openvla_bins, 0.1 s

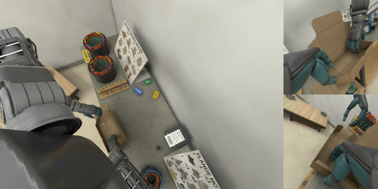R -181 350 827, 8 49 87, -52 -72 46, 66, tips 15 6 124, 22 87 125, 3 87 125, -12 88 121. L -317 155 835, 17 56 81, -98 15 11, 32, tips 15 -23 125, 21 -70 125, 4 -70 125, -13 -71 122. Base. Head 55 69. Camera 931, 0 -36 -93

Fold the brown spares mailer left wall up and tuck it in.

127 127 128 128 128 128 176 128 128 128 128 128 128 128 128 128 128 128 128 128 128 128 128 128 128 85 128 128 128 128 128 128 128 128 128 128 128 128 128 128 128 128 128
